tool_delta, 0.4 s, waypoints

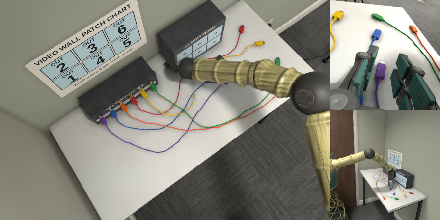R 205 1128 531, 83 55 11, 14 0 -99, 34. Base. Camera 1185, -7 94 32, 100 8 0

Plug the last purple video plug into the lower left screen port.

R478499519502508499500 B500500500
